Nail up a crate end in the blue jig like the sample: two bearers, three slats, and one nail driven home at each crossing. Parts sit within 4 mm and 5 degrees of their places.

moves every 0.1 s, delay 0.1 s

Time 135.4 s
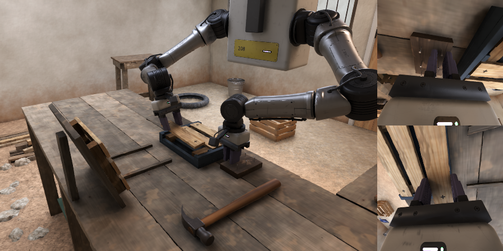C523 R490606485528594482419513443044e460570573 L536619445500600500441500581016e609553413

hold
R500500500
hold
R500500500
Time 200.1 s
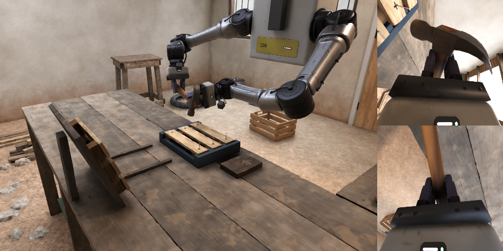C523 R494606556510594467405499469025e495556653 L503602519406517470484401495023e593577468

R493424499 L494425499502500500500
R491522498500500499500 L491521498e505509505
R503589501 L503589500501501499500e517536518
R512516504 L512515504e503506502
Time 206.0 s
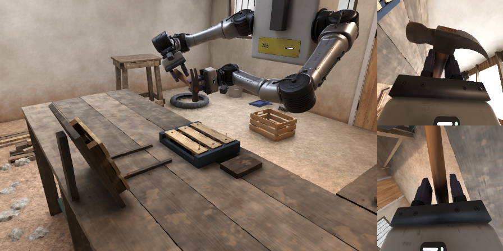C523 R496577557546586478413539470040e490550646 L502575519406518470483402495024e589567463

R498500500496500513500
R497500499496500514500
R497500499495500515500
R498500499495500515500
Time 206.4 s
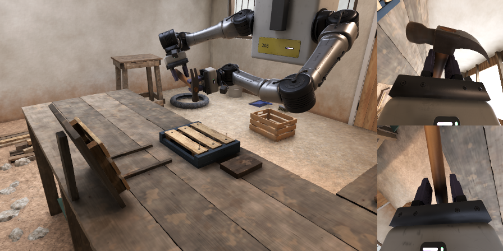C523 R495578557529592473407520469040e490549649 L502575519406518470483402495024e589567463

R498500499496500513500
R498500499497500510500
R498499499497500507500
hold
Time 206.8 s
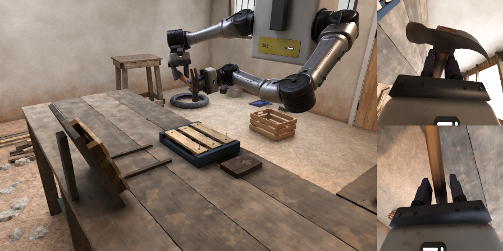C523 R494578556511594468405501468040e491547652 L502575519406518470483402495024e589567463

R500500500
R500500500500500500460
hold
hold
hold
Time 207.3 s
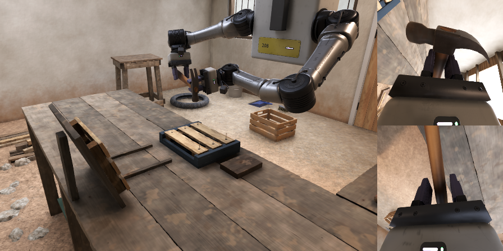C523 R494578556511594467405500468036e492547652 L502575519406518470483402495024e589567463

hold
hold
hold
hold
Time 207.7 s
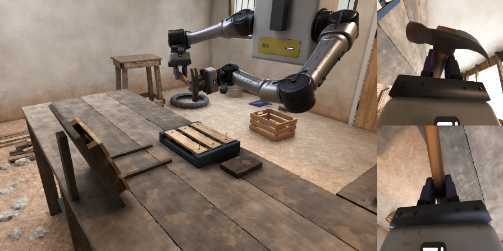C523 R494577556511594467405500469024e492547652 L502575519406517470483402495024e589567464

R501496500499498503500 L503494501499498503500
R501492501498496505500 L505489502498497506500
R501494501498497504500 L504491502498498504500
R500508501 L501506501
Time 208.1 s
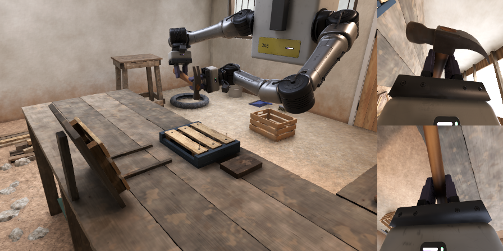C523 R494575557507594466406495466024e492547653 L504573519406512467488401496024e589568464

R499562499e508517504 L498560499e511523510
R499614499 L499613499e519543523
R504557502 L504556501e509522512
R504442502 L503440502e489477488
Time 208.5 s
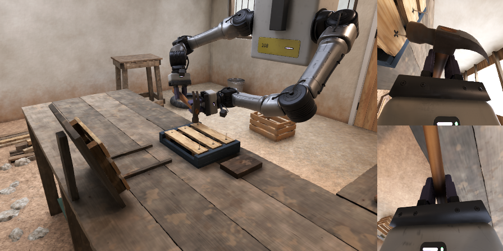C523 R494605557508594465405496468024e495554654 L502599520406508468491400499026e593577469

R500426498 L500431498e489474485
R496523497 L495522496e504509505
R501588501 L500587500e515534519
R509514504 L508512503e502505503
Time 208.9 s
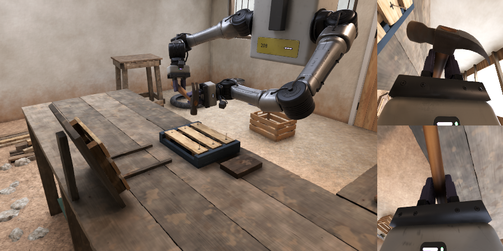C523 R493603556507593465406494467024e495556654 L503601519406512467489401496024e594579470

R503414501 L503412501e484465482
R495457499 L497455499e493483491
R496569498 L495566498e512526515
R507573503 L506570502
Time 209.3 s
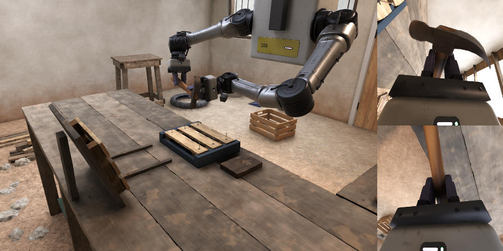C523 R491598555505593465406493467024e495553654 L501596518406513467488401495023e593577469

R510467504 L509464503e494486492
R497416500 L497416499e485467483
R492499497501498499500 L491496497
R501590500 L499588498499500500500e515534519
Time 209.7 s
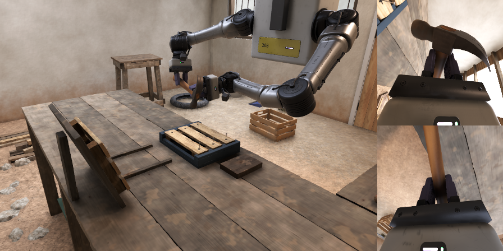C523 R492584556505593464406492467025e493548655 L502581519407512467488401496022e590571466

R512539504 L510536502e505512506
R506426502 L504422501e485468484
R493439498 L492439497e490477488
R493547497 L491545496e509518510
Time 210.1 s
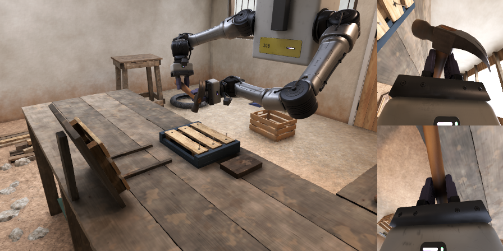C523 R494584557506593465406494467025e494550654 L504581520407513466488401497022e591573467

R507585502 L505583500e515533517
R513493504 L511490503e498496497
R500402501 L499403500500499500500e482461480
R491415498500497501500 L490414497500500502500
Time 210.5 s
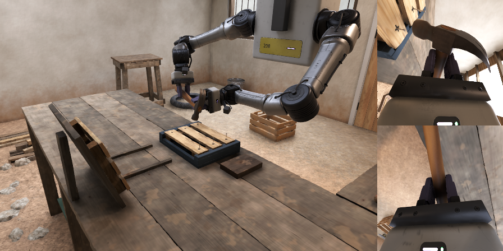C523 R495584557507594466406495467025e493549654 L505582520407513466488401497022e590572466

R498470499 L496468498
R508501502500498499500
hold
L496498498500501501510
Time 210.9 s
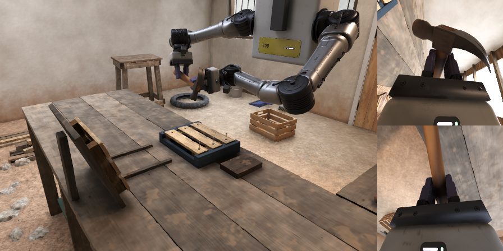C523 R495577557506594465406494467025e492546653 L505575520407512466488401497022e589569465

L495497498500501501507
hold
hold
hold
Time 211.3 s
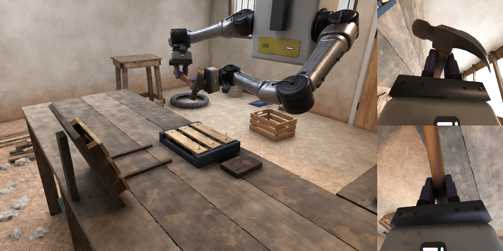C523 R494577557506594466406494467025e492546653 L504574520407512466488401497022e589569465

hold
hold
hold
R501500499500498498500 L498499498
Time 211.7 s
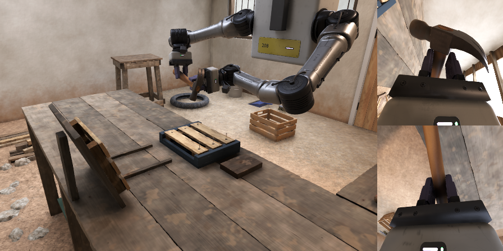C523 R494577557506594466406494467025e492546653 L504574520407512466488401497030e589569465

R500500499501498494500 L493499497
R500499499503498490500 L488500496
R501499500504498488500 L490500497
R502500500504498487500
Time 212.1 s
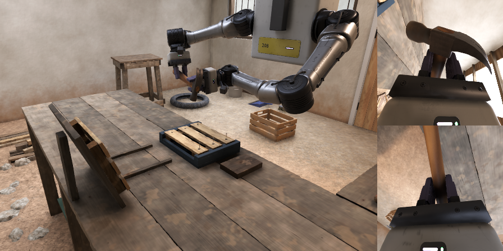C523 R494576557517594469406507467025e491547651 L501574519406512467489401496030e588568465

R503501500504498487500 L500499500
R503500500504498488500 L502499501
R502500500503498492500
L500498500
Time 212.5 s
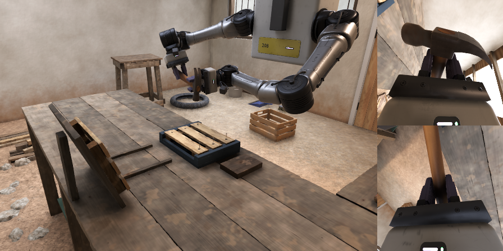C523 R495576557532591474408523467025e490548649 L502574519406512467489401496030e588568465

R500501500
L499499500499500500470
L499499500
hold
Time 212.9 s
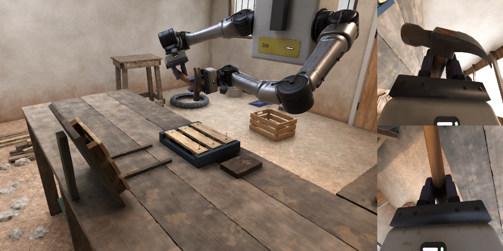C523 R495576557533591474409524467025e490548649 L502574519407512466489401497025e588568465

hold
hold
hold
R500500500500499500515
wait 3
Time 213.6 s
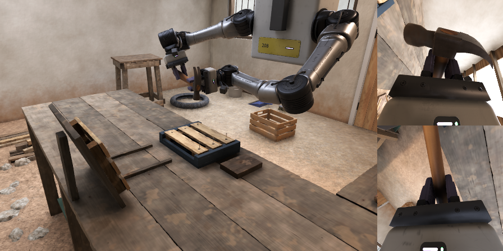C523 R495576557533591474409524467025e490548649 L502574519407512466489401497024e588568465

hold
hold
hold
hold
R499500500500500502500
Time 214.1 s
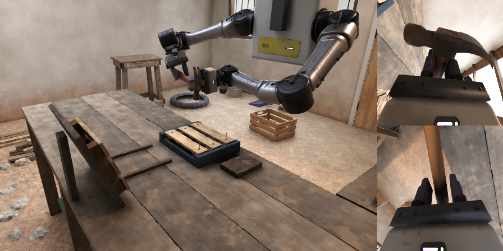C523 R495577557533591474409524466040e490548649 L501574519406512467489401497024e588568465

R499501500499500505500
R499502500497501509500
R499502501496501513500
R498502501497501512500
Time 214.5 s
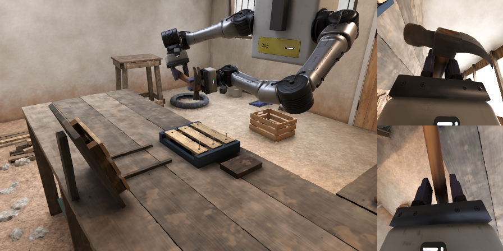C523 R495577557524593471407513467040e491548650 L501574519406512467489401497024e588568465

R498502500497501510500
R499501499498501506500
R500500500499500503500
hold
